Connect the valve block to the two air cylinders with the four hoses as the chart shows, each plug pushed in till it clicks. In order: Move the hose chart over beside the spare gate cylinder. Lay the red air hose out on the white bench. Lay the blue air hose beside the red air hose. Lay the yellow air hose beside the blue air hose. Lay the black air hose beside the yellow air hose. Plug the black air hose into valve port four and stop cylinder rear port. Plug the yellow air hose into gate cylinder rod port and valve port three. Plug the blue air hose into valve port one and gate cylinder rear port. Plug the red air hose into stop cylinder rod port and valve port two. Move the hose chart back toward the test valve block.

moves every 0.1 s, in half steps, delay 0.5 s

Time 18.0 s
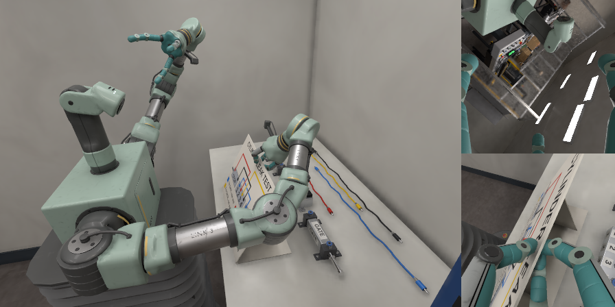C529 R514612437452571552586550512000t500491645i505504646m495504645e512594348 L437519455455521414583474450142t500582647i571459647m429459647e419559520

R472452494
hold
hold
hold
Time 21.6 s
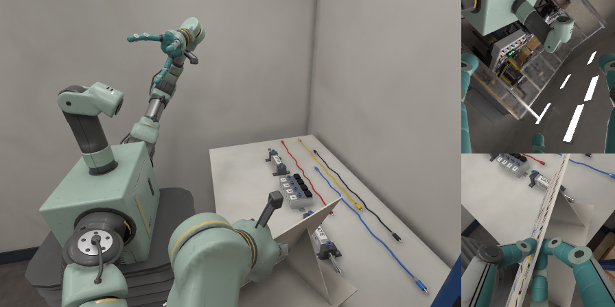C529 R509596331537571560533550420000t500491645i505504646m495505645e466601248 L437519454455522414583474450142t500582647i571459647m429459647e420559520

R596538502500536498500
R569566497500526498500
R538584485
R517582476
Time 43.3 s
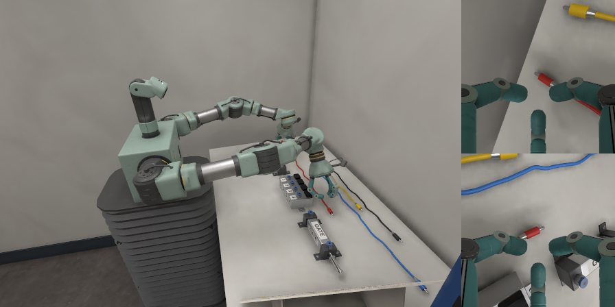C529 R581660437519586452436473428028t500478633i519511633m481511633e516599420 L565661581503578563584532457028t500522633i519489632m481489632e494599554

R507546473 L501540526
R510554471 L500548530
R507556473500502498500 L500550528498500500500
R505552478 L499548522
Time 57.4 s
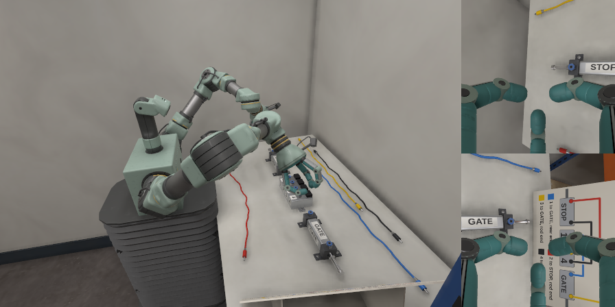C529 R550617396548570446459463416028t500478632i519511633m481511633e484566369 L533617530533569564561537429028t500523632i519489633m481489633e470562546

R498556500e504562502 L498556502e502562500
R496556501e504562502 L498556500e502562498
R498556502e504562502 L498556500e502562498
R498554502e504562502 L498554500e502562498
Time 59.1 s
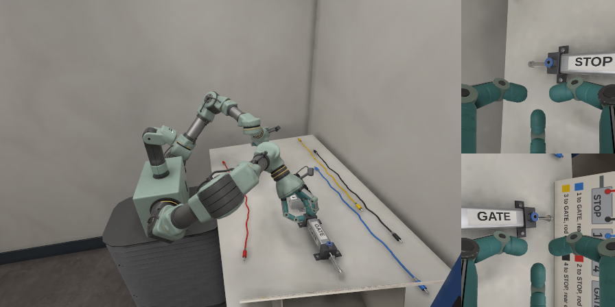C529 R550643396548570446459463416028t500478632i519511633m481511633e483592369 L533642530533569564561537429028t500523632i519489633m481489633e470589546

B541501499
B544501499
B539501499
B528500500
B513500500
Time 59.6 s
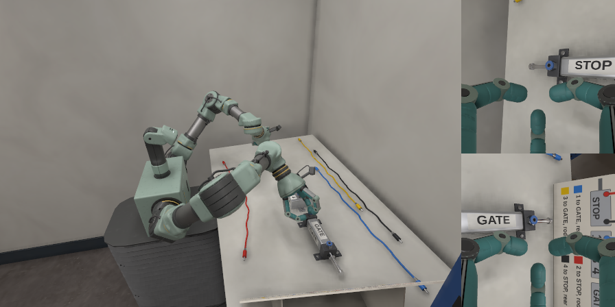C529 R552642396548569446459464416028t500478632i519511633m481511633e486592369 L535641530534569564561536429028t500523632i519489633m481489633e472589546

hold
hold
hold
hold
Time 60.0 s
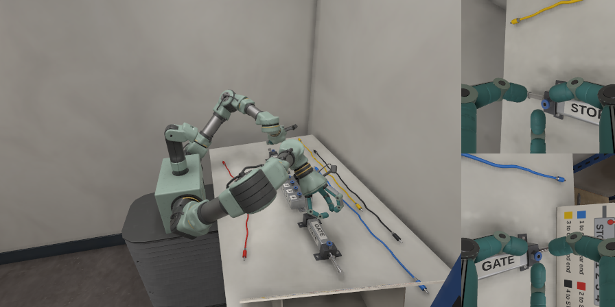C529 R571644399547570446459463416028t500478632i519511633m481511633e502592371 L554643532533570564560537429028t500523632i519489633m481489633e489589548

hold
hold
hold
hold
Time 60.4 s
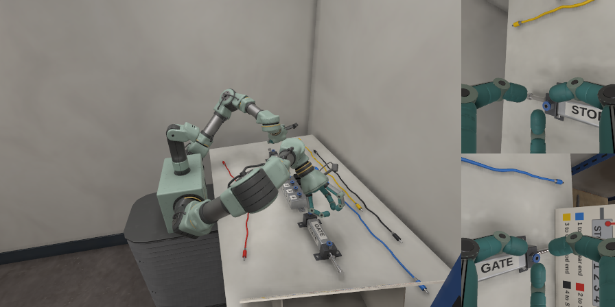C529 R570642398548569446459464416028t500478632i519511633m481511633e505592371 L554642532534569564561536429028t500523632i519489633m481489633e491588549

hold
hold
L517504478498496500500t500504500i504498500m496498499
L536510452498494502500t500511502i511494503m489494503
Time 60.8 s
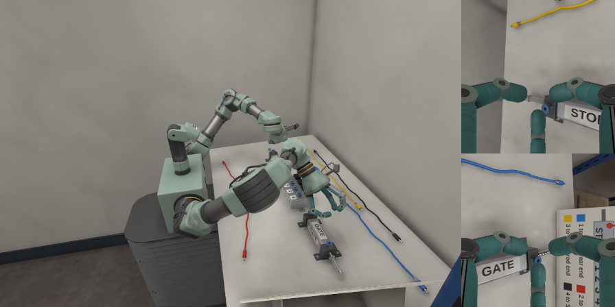C529 R572643399547570446459463416028t500478632i519511633m481511633e505592372 L555643532533569564560537429028t500523632i519489633m481489633e492589549

L562520421496490501500t500514508i518490513m482490513
L579526401494488501500t500518514i513492512m487492512
L588530390494486501500i510494510m490494510
L591530386492486501500
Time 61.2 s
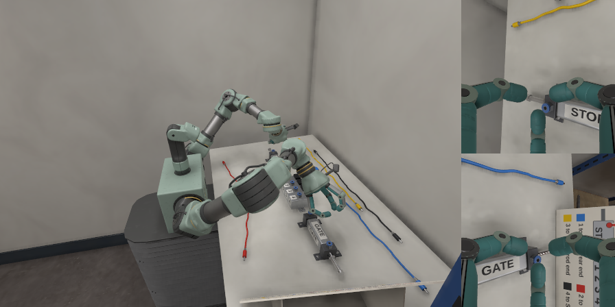C529 R571643399548570446459463416028t500478632i519511633m481511633e505592372 L555642532533569564560537429028t500523632i519489633m481489633e492589549

L588530390494486501500
L585532396494486501500
L576542425494486501500
L568556458494488501500
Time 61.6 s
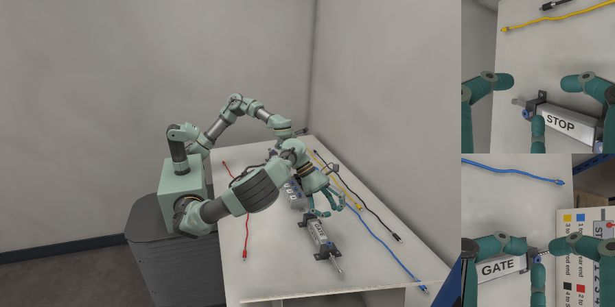C529 R571643398548570446459463416028t500478632i519511633m481511633e505592372 L564646521529571564564536432065t500540643i536480644m464479644e499591538

L555560493494490499500
L543558511
L526540515
hold
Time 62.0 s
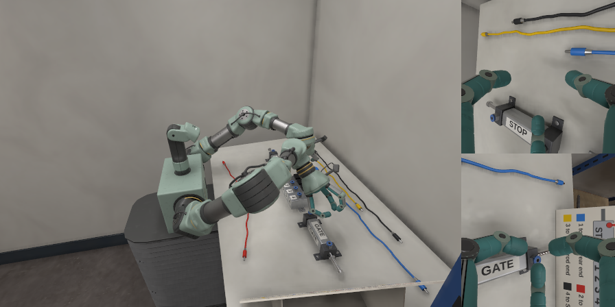C529 R571643398548570446459463416028t500478632i519511633m481511633e505592372 L579652502521574564569534437072t500544647i538478647m462478647e512604509

hold
hold
hold
hold
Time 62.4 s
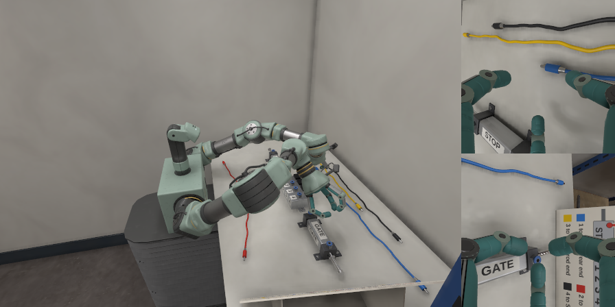C529 R571643398548570446459463416028t500478632i519511633m481511633e505592372 L587660501518576563572533439072t500544647i538478647m462478647e516613503

hold
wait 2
L496498503
hold
hold
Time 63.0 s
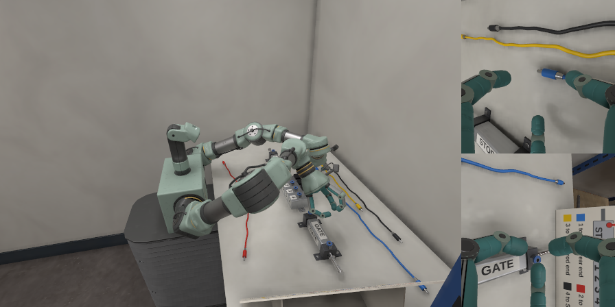C529 R571643398548570446459463416028t500478632i519511633m481511633e505592372 L588662502519576563572533439072t500544647i538478647m462478647e517616503

hold
L502504512500512502500
L507512523500524504500
L512520532500532504500
L512526532498534504500
L507530523498526502500
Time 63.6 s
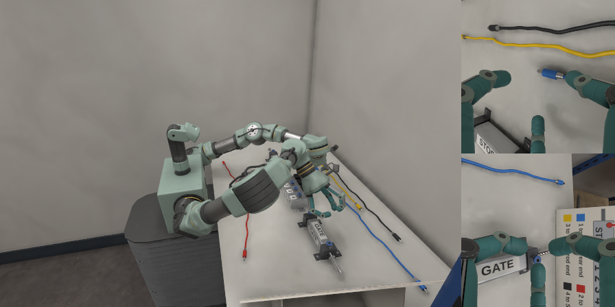C529 R571643398548570446459463416028t500478632i519511633m481511633e505592372 L588662502519576563572533439072t500544647i538478647m462478647e517616504

L504530513
L515522508
L529512508
L545504510
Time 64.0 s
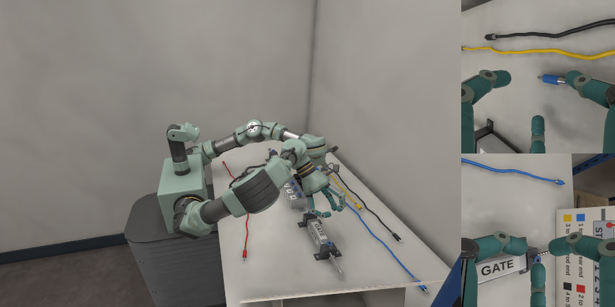C529 R571643398548570446459463416028t500478632i519511633m481511633e505592372 L590665506526576560563534430072t500544647i538478647m462478647e517614512

L549498510
L533484508
L510468503t500498496i496502495m504502495
L481460488502492498500t500492492i490506486m510506486
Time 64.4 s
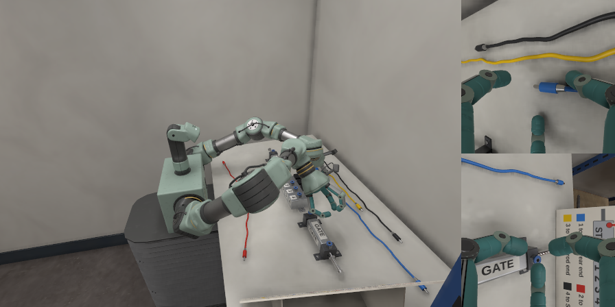C529 R571643398548570446459463416028t500478632i519511633m481511633e505592372 L592669507529576557557534426072t500544647i538478647m462478647e518615516

L461460473502486496500t500489487i490506486m510506486
L451470460502478496500t500489490i491505491m509505491
L451474458500476496500t500492494i491505497m509505497
L464482469500480496500i492505499m508505499
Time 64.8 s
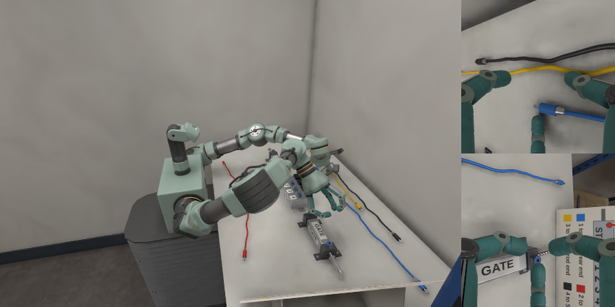C529 R571643398548570446459463416028t500478632i519511633m481511633e505592372 L599668508529577557557534425071t500543646i538478647m462478647e520621510

L476488483t500497499i495503499m505503499
Lt500496500i497502500m503502500
Lt500497500i499500500m501500500
Lt500500499i496502499m504503499
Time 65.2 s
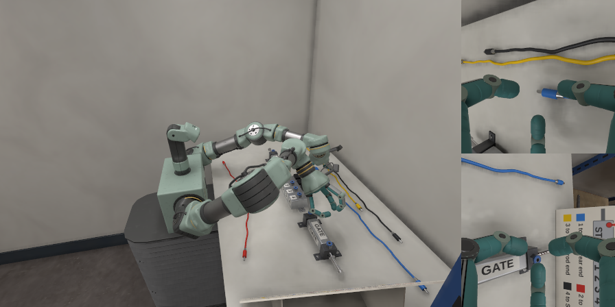C529 R571643398548570446459463416028t500478632i519511633m481511633e505592372 L594663504526576560563534430045t500531634i526485633m474485633e518617507

Lt500497500i499500500m501500500
L500502504t500498499i498501499m503502499
L506516517t500497500i501500500m499499500
L513534528500502500500
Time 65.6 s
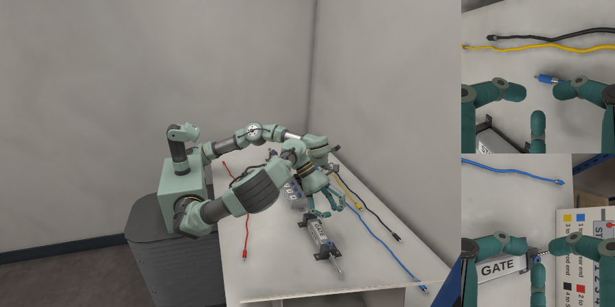C529 R571643398548570446459463416028t500478632i519511633m481511633e505592372 L590661501523575562568533435032t500526633i520489632m480488633e517616503

L519550541e520542531
L519560541
L514558534
L505548523500498500500
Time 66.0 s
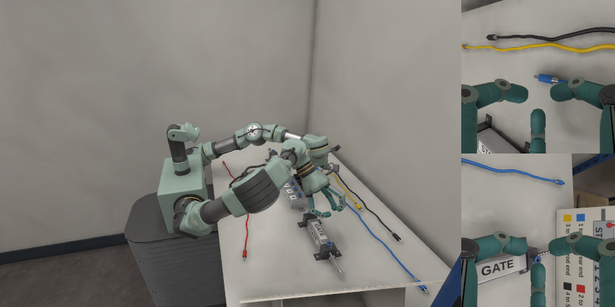C529 R571643398548570446459463416028t500478632i519511633m481511633e505592372 L590662501523575562568533435026t500523632i518489632m483490632e517616503

L489530509498486500500
L470514500496474500500
L456508495494462501500
L449508490494458503500t500500501
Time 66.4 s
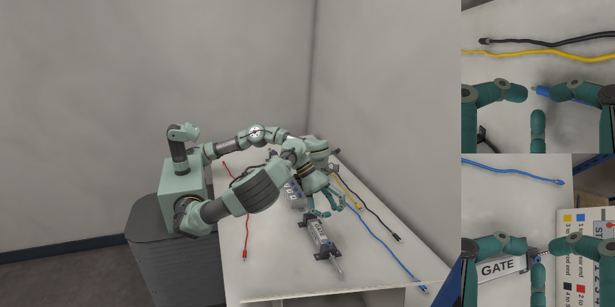C529 R571643398548570446459463416028t500478632i519511633m481511633e505592372 L593669506523575562568533434028t500522632i519489632m481489632e519620507

L447508487496456503500
L445508485496456503500
L443510485496454503500
L446512483496456503500t500496501i497501501m503503501
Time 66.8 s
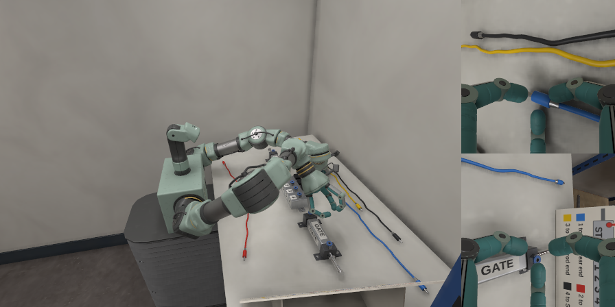C529 R571643398548570446459464416028t500478632i519511633m481511633e505592372 L592673508519576562573532439027t500522632i519489632m481489632e521623508

L459512489498468504500t500495501i496502501
L473510493t500495500m503503500
L484510498500492504500t500496500i495503500m504503500
Lt500496500i495503499m503503500
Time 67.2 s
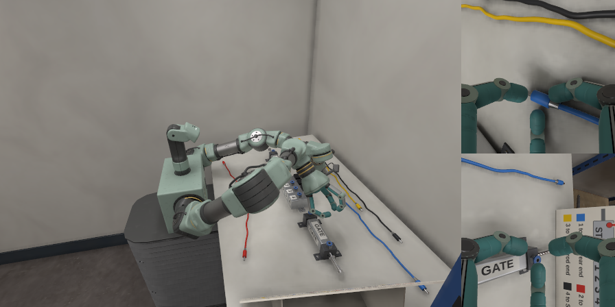C529 R571643398548570446459463416028t500478632i519511633m481511633e505592372 L585673506505578563585530456027t500522632i519489632m482489632e520624504

Lt500501500i495503499m499500500
Li495503500
Lt500500499i499500500m501502500
Lt500497499i497501498m504503498
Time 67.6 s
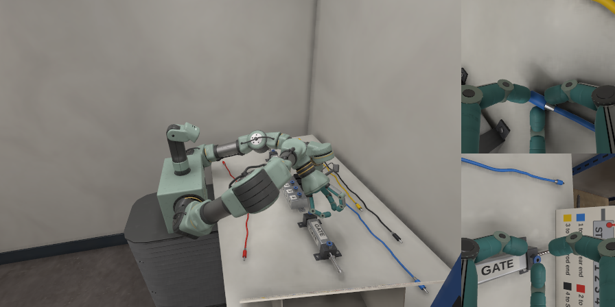C529 R571643398548570446459464416028t500478632i519511633m481511633e505592372 L580674504494579561591529470017t500516632i515491633m486491632e520625501

Lt500496499i496502498m505504498
L494506501
L494500501i496503498m505505497
L494492499t500495498m506505496
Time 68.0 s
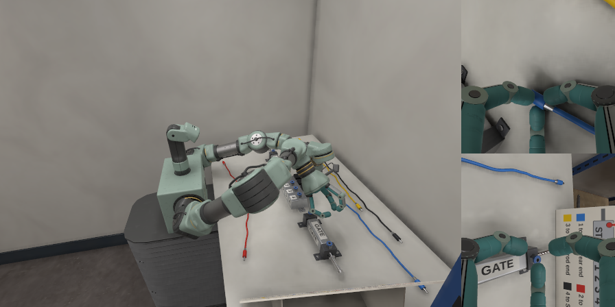C529 R571643398548570446459463416028t500478632i519511633m481511633e505592372 L579674504493579561591529471013t500516632i511494632m487491632e520625501

L494482497
L495470493t500494496i497502498m507506494
L496456485t500496497i500500501m504505495
L496452481m504506496
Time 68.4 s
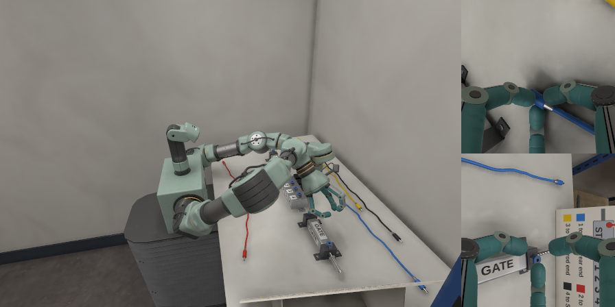C529 R571643398548570446459464416028t500478632i519511633m481511633e505592372 L579674504493579561591530471012t500515632i510494631m488491633e520625500

L496462483
hold
hold
hold
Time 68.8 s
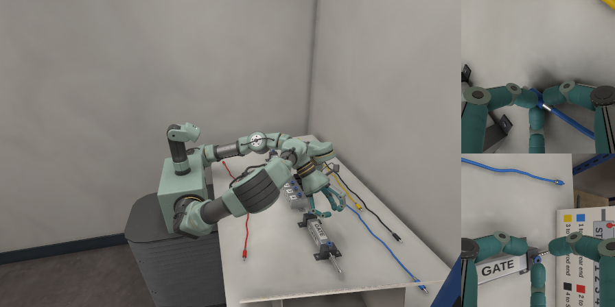C529 R571643398548570446459463416028t500478632i519511633m481511633e505592372 L579672503492579561591531471009t500515632i508496630m488491633e520625499

L494498503
hold
hold
hold
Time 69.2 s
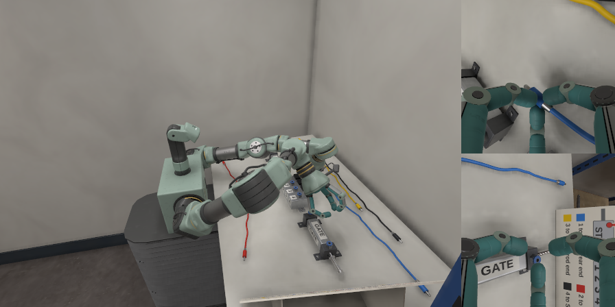C529 R571643398548570446459464416028t500478632i519511633m481511633e505592372 L580666500493579561591531471010t500515632i509495631m488492633e519628491

R519504496502510500500 L491500527i501500500m505506495
R541514491504520502500 L488498549
R566524484508530503500 L485496573
R581528482508534503500 L484496583e504452611
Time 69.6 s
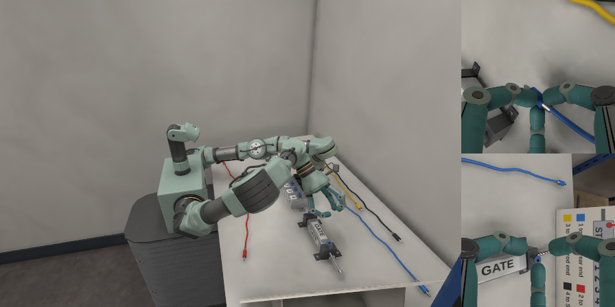C529 R571643398548570446459463416028t500478632i519511633m481511633e505592372 L580666500493579561591531471010t500515632i509495631m488492633e519629490

R587530479510538503500 L483498589
R590532477510538503500 L483498591
R589534479510540503500 L484496593i501499501m505507495
R587538481510540503500 L484498593
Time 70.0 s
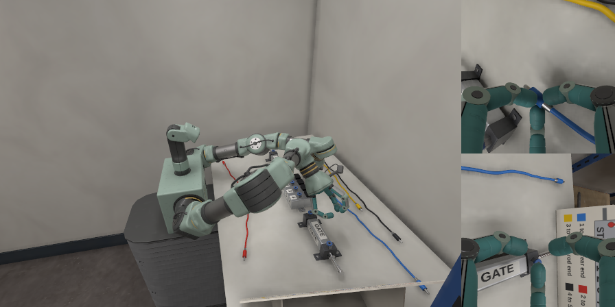C529 R576645397542571444453464419028t500478632i519511633m481511633e509594375 L579666505492579561591531471010t500515632i509495631m488492633e519622499

R580544490510538503500 L484498593
R573550497508536503500 L485498589
R560548503506526501500 L486496577
R546542506 L488496563
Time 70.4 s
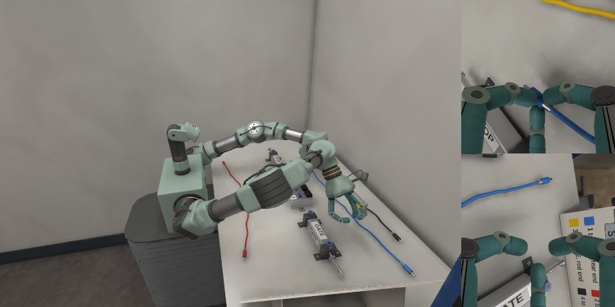C529 R588649394530575441440467427028t500478632i519511633m481511633e516598381 L577666517493579561591531471011t500515632i510495631m488492633e519617512

R528526505 L491498539
L493496521
R502502500
hold
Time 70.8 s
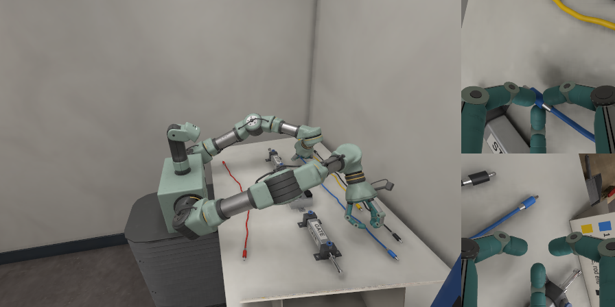C529 R602658392514579440426468441028t500478632i519511633m481511633e529611398 L575666533493579561591531471011t500515632i510494632m487493633e516614529

hold
hold
hold
hold
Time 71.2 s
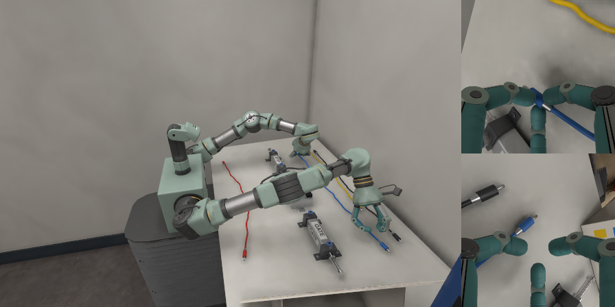C529 R606662393513579440424469443028t500478632i519511633m481511633e531616402 L574666537493579561591531471011t500515632i510494632m487493632e515613533

Li500501500m506505495
hold
hold
hold
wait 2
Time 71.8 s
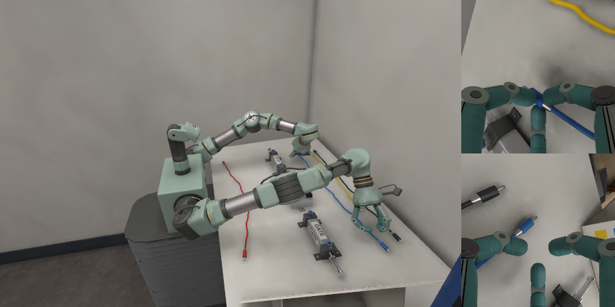C529 R606662393514579440424469442028t500478632i519511633m481511633e531616402 L574666538492579561591531471011t500515632i510494632m488493632e515613533

hold
hold
hold
hold
hold
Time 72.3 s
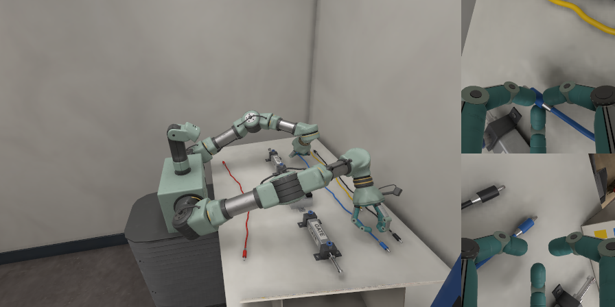C529 R606662393514579440424469442028t500478632i519511633m481511633e531616402 L574666538492579561591531471011t500515632i511494632m488493632e515613533

hold
hold
hold
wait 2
R505510493
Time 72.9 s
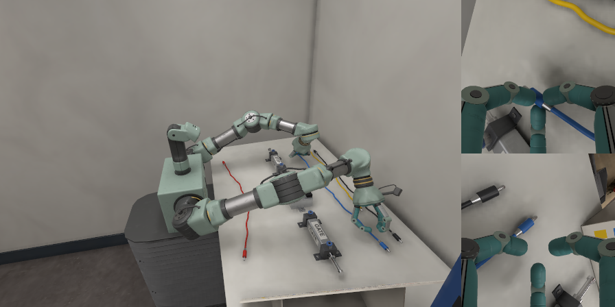C529 R606662393514579440424469442028t500478632i519511633m481511633e531616402 L574666538492579561591531471011t500515632i511494632m488493632e515613533

R514522486500498500500
R523538477 Lm505504496
R526546473
R521550474498498500500
R514548482
R506542487
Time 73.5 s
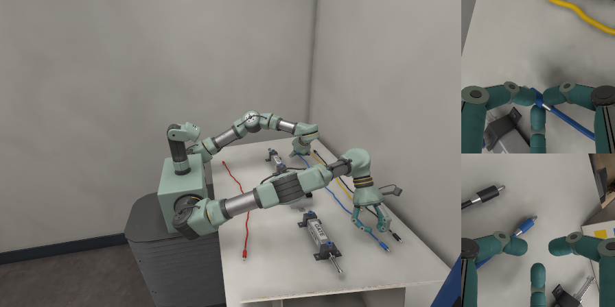C529 R606662393514579440424469442028t500478632i519511633m481511633e531616402 L574666538492579561591531471011t500515632i511495632m488493632e515613533

R501534492
hold
R496510498
Rt500499501
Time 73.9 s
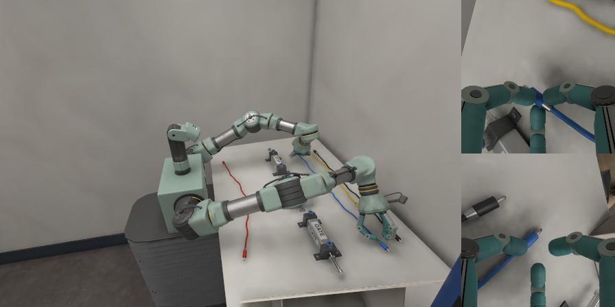C529 R610668389514579440425469442028t500478632i519511633m481511633e534623403 L575666538492579561591531471011t500515632i511495632m488493632e515613533

Rt500503501i497498500m503498500
Rt500504501i496497500m504497500
Rt500504500
Rt500504500i496497500m504497500
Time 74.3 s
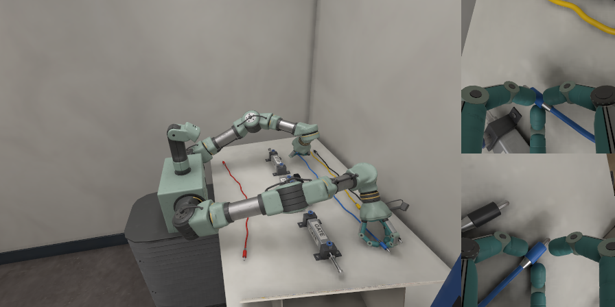C529 R611674387515578440425469442027t500479632i519511633m481511633e535626402 L574666538493579561591531471011t500515632i511495632m488493632e515613533

Rt500504500i496498500m504497500
Ri496498500
Rt500499500i495498500m500499500 L498498500
Rt500498500i495498500
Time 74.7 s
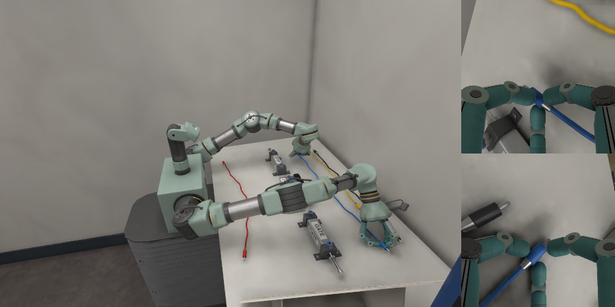C529 R612674387515579440425470441021t500482632i516509633m484510632e535626402 L574666538492579561591531471011t500515632i511495632m488493632e515613533

Rt500501500i499499499m501498499
Rt500504499i497498498m504497498
R494504499t500504498i496498497m505497497
R494498499i495498497m505496497
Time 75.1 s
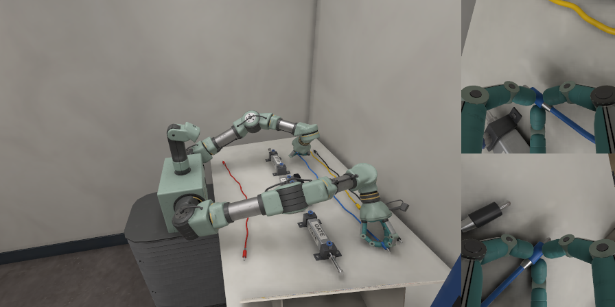C529 R612674387515579440425470441013t500485632i512507633m488508633e535626402 L574666538492579561591531471011t500515632i511495632m488493632e515613533

R494490501t500504497i495498497m505495496
R494478503m506495496
R493468509t500505497i496498498m507495495
R490456515t500504498i500500501m505495497
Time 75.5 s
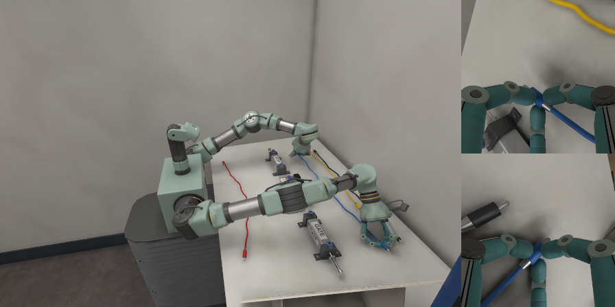C529 R611674387515578440425469442012t500485632i511506632m488508632e535626402 L574666538493579561591531471011t500515632i511495632m488492632e515613533

R489452521m504495496
R490460519t500504497
hold
hold
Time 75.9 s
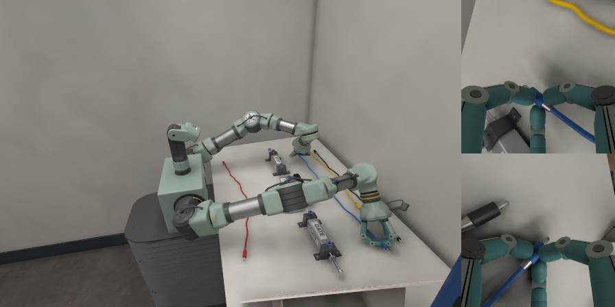C529 R611673387514579440425469442010t500485632i508505630m488508633e535626402 L575666538492579561591531471011t500515632i511495632m488492632e515613533

hold
hold
hold
Rt500505497i501500502m504493496
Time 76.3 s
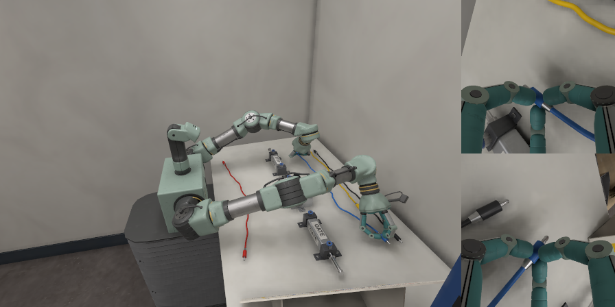C529 R611667390514578440425469442010t500485633i508505630m489508633e534623405 L574666538492579561591531471011t500515632i511495632m488492632e515613533

R494496499 Li498499500
hold
R494496499
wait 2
R477474503500502500500 L494472497
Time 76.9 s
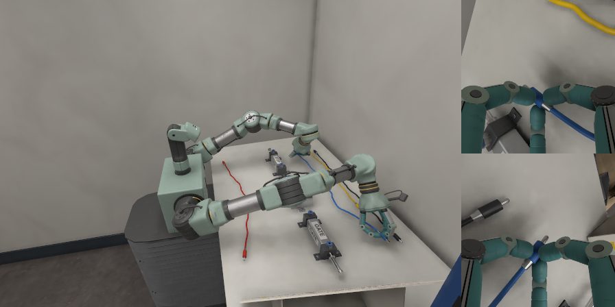C529 R610666390514578440425469442010t500485632i508505631m489508633e534622405 L575666538492579561591531471011t500515632i511495632m488492632e515613533

R459450505500504498500 L491442495500498500500i500501500
R437418506500506498500 L487406492500496500500
R421400506502510498500 L481386492500494500500
R410390507502512500500 L477378491500494500500
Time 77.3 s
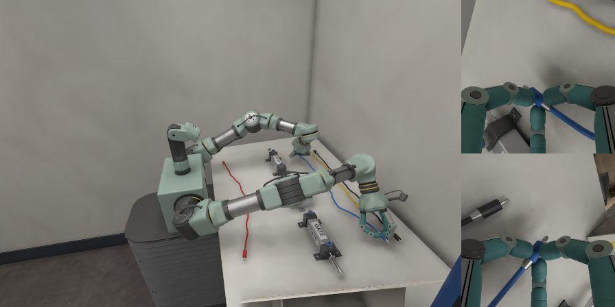C529 R610666390514578440425469442010t500485633i509505632m489508633e534622405 L575666538492579561591531471011t500515632i510493632m488492632e515613533

R404390508502512502500 L465384492500494500500
R392404507500512502500t500506495i499500499m505492494e443420469 L436410496500494500500
R380424505500512502500t500507495i498499499 L405438500500494500500
R367452504500512500500m506492494 L378466507500492500500e434436580
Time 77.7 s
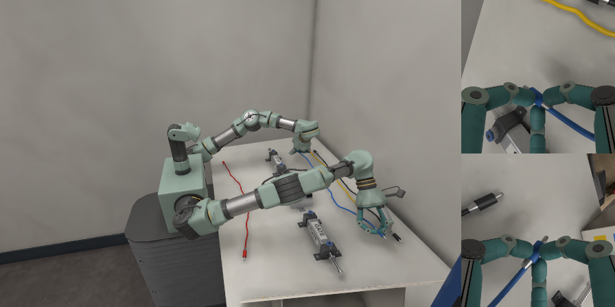C529 R606661391514578439424469443010t500485633i509505632m488508633e531616402 L574660537492579561591531472011t500515632i510494632m488492632e514609531

R357474502500512500500m506492493 L364484507
R353490500500512500500 L360494507500492500500t500495497i499502499
R353498498502514502500 L358498507i498502498m506505495
R353502498502514502500 L360502507500492500500t500494496i497503498m506506495
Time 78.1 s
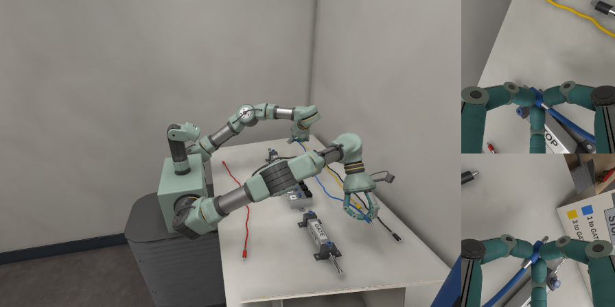C529 R593644392511579439421470447010t500485633i509505632m488508633e522601397 L570642535490579561592531475011t500515632i510494632m488492632e509600525

R353506500502514502500 L362508507
R357522500500512502500 L366528508500492502500
R363540499500512502500e474514436 L372548508500492502500i498501499m507506495e463510570
R371564496502512502500 L380568509500492502500e477524570
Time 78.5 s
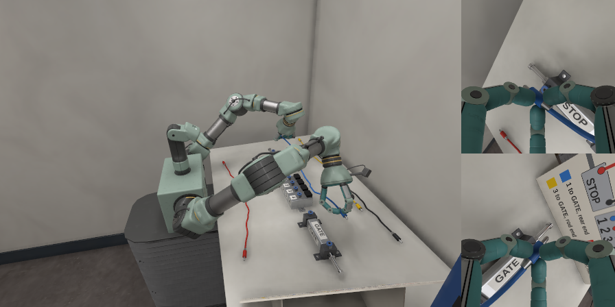C529 R569639392507578438417470452010t500485633i509505632m488508633e508589383 L548639536488579560593531478011t500515632i511494632m488492632e495588542

R380578495502510500500 L386580508e490536567
R384588496 L390584509e498542562
R386590496e522556454 L390586509e507550559
R390588496e527556463 L394584509
